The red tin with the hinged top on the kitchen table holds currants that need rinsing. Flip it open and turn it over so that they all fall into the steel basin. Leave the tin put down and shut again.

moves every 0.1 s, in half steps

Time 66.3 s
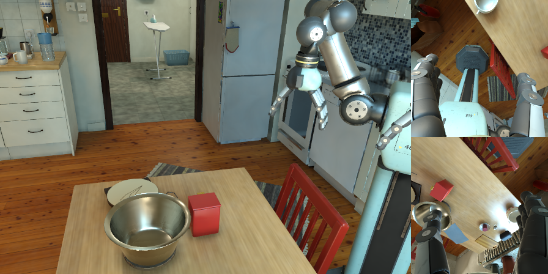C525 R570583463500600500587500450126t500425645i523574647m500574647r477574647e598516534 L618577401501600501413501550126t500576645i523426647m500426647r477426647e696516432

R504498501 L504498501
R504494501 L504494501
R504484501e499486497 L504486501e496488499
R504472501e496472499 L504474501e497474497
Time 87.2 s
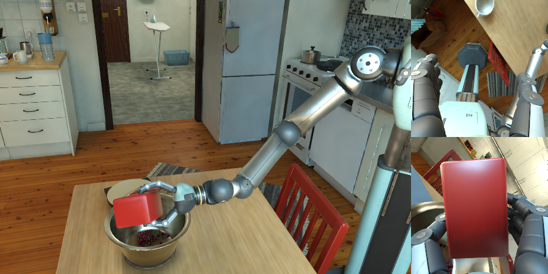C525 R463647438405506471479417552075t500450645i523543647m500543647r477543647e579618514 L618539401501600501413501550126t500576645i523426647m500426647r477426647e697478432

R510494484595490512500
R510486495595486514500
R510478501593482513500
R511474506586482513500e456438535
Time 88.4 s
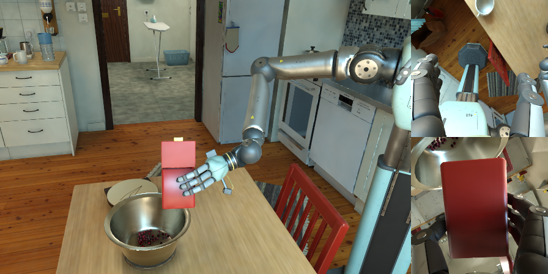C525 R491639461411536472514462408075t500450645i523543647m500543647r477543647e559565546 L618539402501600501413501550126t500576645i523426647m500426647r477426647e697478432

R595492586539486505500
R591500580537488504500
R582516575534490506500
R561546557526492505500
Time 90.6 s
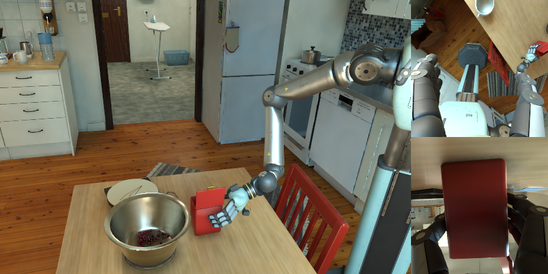C525 R513686482413542475527500404078t500448645i523544647m500544647r477544647e574597549 L618539401501600501413501550126t500576645i523426647m500426647r477426647e696478432

R506498500t500499500i500501500m500501500r500501500
R512494502t500497500i500503500m500503500r500503500
R525492509t500494500i500508500m500508500r500509500
R539488516500502500500t500492500i500511500m500511500r500512500
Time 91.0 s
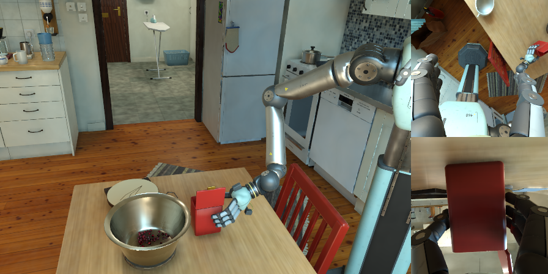C525 R515686482413543475527500404084t500446645i523548647m500547647r477547647e574597550 L618539401501600501413501550126t500576645i523426647m500426647r477426647e696478432

R559480520500504500500t500489500i500512500m500512500r500513500
R569470520499506502500t500490500i500512500m500512500r500512500
R561464513499506502500i500509500m500509500
R548458502499508502500r500505500
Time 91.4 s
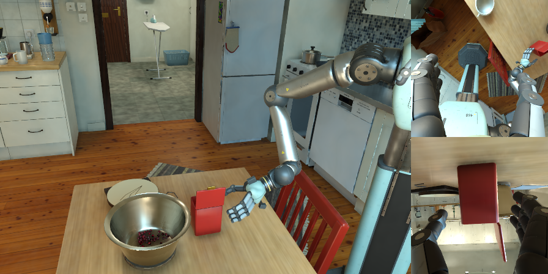C525 R529679486412543479523500403110t500434645i523563647m500562647r477563647e576597553 L619539402501600501413501550126t500576645i523426647m500426647r477426647e696478432

R523452489499508502500e518510510
R500446477499508502500t500501500e521512514
R475442468499510502500t500501500e519514511
R459438465500510500500e517514506
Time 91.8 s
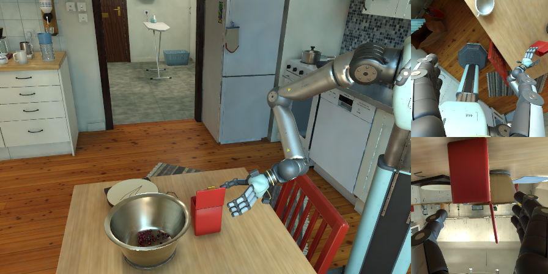C525 R527667481411543485516499401111t500435645i523564647m500563647r477564647e580599555 L618539401501600501413501550126t500576645i523426647m500426647r477426647e696478432

R450438468500508500500e499502497
R447440475499508502500e479486488
R450440487499508502500
R461446503500508500500
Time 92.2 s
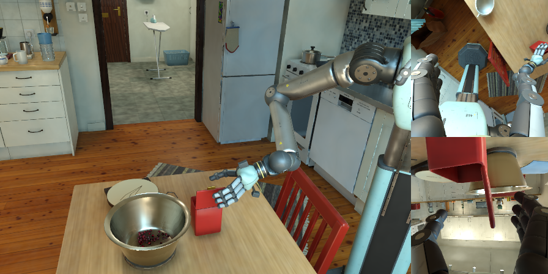C525 R516656477410542490511500401111t500435645i523564647m500563647r477564647e577597554 L618539401501600501413501550126t500576645i523426647m500426647r477426647e696478432

R476456519500506500500
R489466532500504500500
R493478538
R491490544
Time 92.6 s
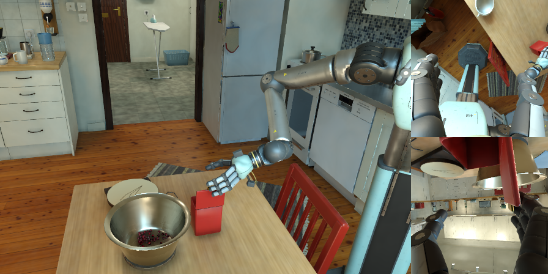C525 R511649484410543493508500400111t500435645i523564647m500564647r477564647e572585557 L618539402501600501413501550126t500576645i523426647m500426647r477426647e696478432

R487502549
R486514552e497452520
R488524553
R490532554
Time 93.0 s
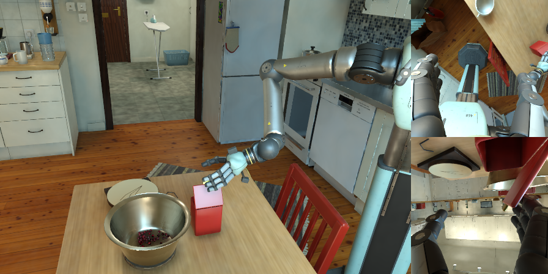C525 R508653496410542493507500400111t500435645i523564647m500564647r477564647e571574561 L618539401501600501413501550126t500576645i523426647m500426647r477426647e696478431

R491538544
R492540535
R495534526
R498526516
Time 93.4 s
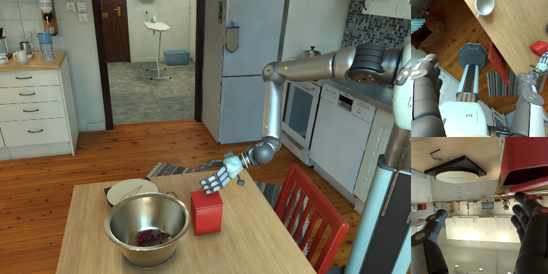C525 R506661503410542493507500400111t500435645i523564647m500564647r477564647e574577564 L618539402501600501413501550126t500576645i523426647m500426647r477426647e696478431

R500514506
R503508503
R504504501
R504504501
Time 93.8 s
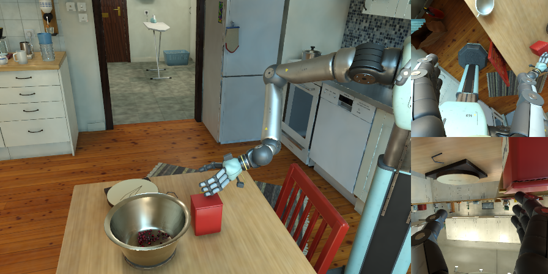C525 R506664503410542493507500400111t500435645i523564647m500564647r477564647e576580564 L618539401501600501413501550126t500576645i523426647m500426647r477426647e696478431

R504504501
R504506501
hold
hold
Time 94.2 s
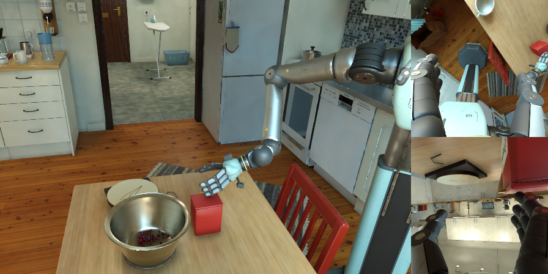C525 R506664503409542493507498400111t500435645i523564647m500564647r477564647e576581564 L619539402501600501413501550126t500576645i523426647m500426647r477426647e696478431

hold
R502486501t500496500i500504499m500504500r500504500
R502466501t500493500i500509499m500507500r500507500
R503446497501500496500t500491500i500507500r500509499e495452515
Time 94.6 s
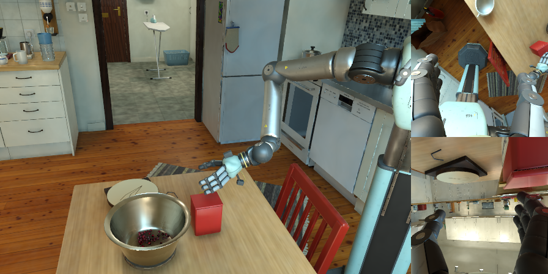C525 R505660503410543493507499400122t500430645i523570646m500569647r477570647e574576564 L618539401501600501413501550126t500576645i523426647m500426647r477426647e696478431

R508436494500500494500i500505501m500506500r500506500e532474543
R507430498501500492500t500496500i500503500e578512568
R502424501501500490500e603536570
R500420500502500488500i500501500e604550553
